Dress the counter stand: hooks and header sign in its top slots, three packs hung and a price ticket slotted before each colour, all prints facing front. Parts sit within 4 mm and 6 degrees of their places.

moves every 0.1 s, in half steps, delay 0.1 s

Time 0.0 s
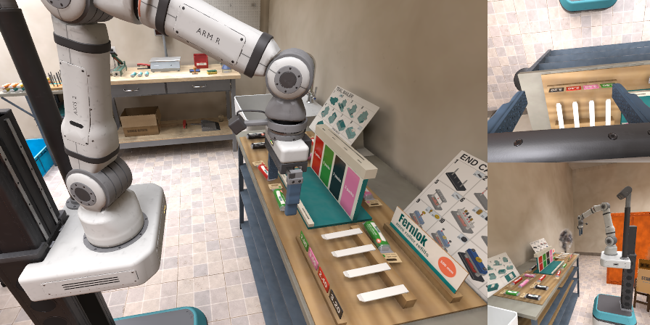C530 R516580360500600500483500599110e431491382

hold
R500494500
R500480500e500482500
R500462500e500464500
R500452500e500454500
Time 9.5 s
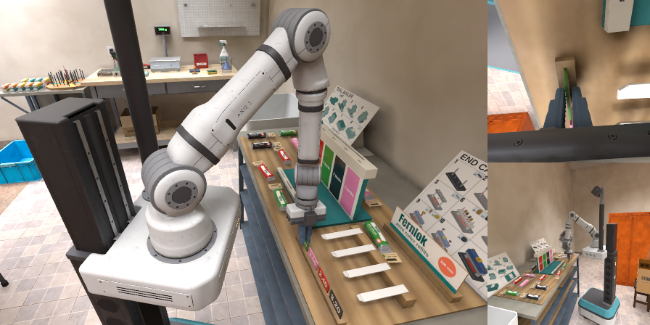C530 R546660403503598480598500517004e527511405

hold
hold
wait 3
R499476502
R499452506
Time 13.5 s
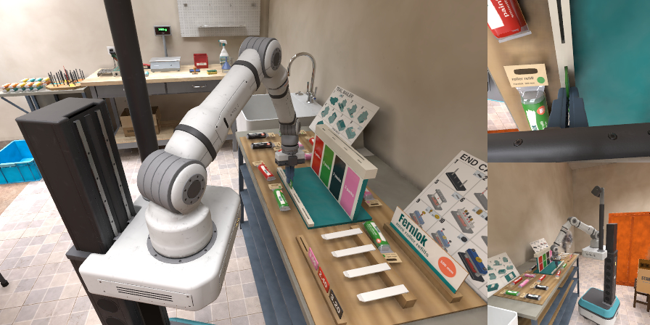C530 R545656480505598480598499518002e509527442

R500508500
hold
hold
R500500500500500500513
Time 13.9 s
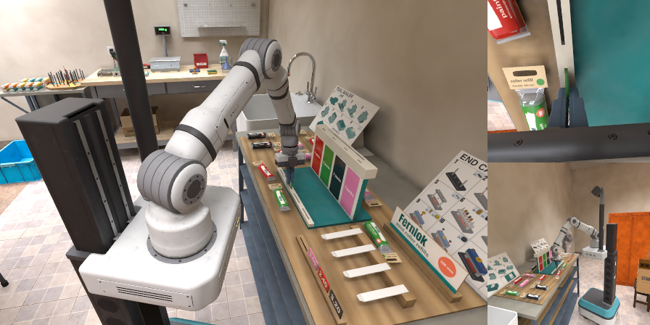C530 R545657480505598480598499518002e509528442

hold
hold
hold
R500500500
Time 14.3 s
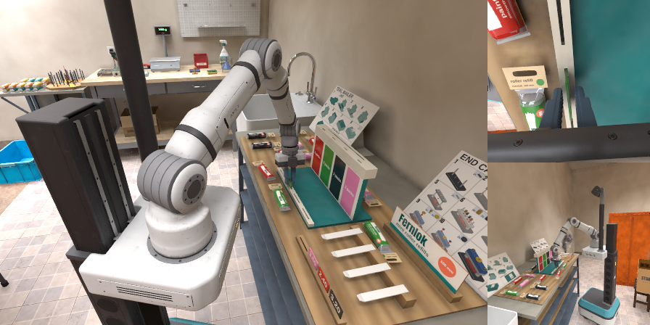C530 R545657480505598480598499518015e509528442

hold
hold
hold
hold
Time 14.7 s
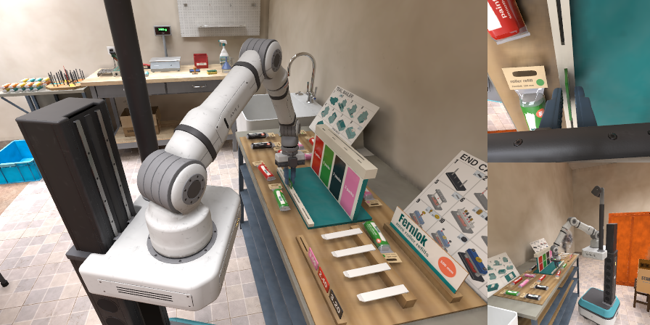C530 R545657480505598480598499518015e509528442

R500476500
R499452493500500500503
R500444466504500500500
R503452436508500502500
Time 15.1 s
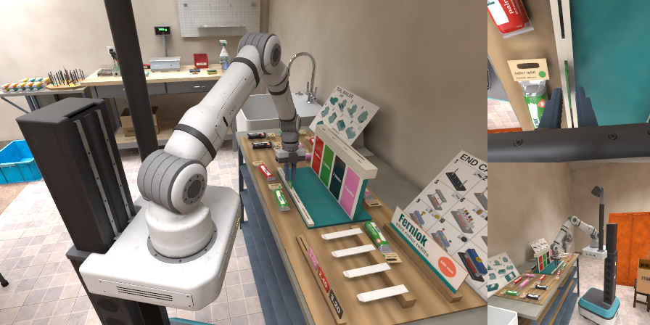C530 R545651479505598480598499518018e508525440

R504470412510500503500
R505488398512500504500
R506500392514500503500
R506500392514500503500
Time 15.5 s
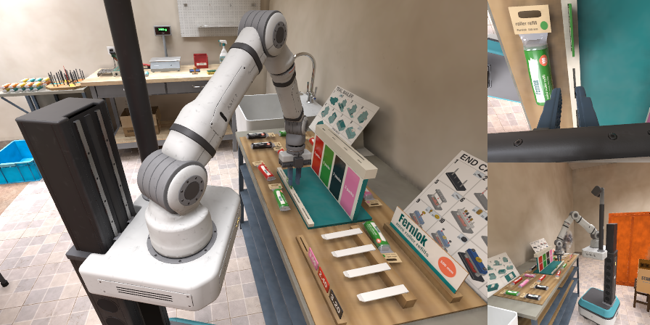C530 R546646460503599488598500518018e509512428

R504498391512500502500
R503498393512500502500
R503500393512500502500
R505500394512500504500
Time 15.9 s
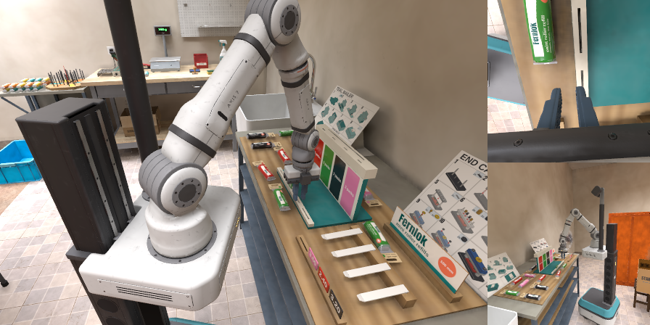C530 R547646437501600499598499518018e513504414

R507498399512500504500
R506498405511500501500
R504500413511500501500
R502500417510500503500
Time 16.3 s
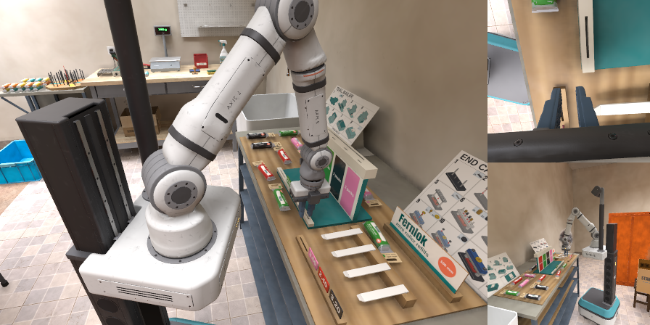C530 R548646416499600508598499518018e518500399

R504500416508498502500
R504500412510498503500
R503502406511500501500
R505508407511500501500
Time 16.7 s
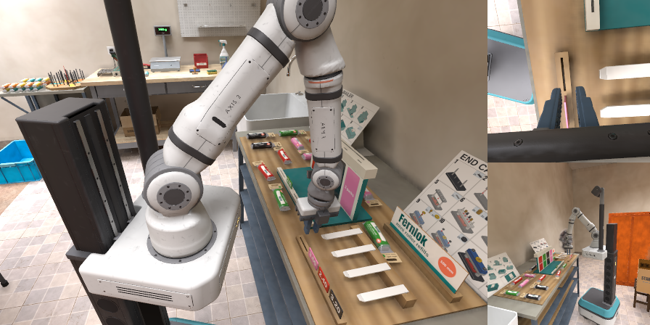C530 R548646398497599516598500518018e522499385

R503520431508498502500
R500530462
R499522488
R499508497500500500500
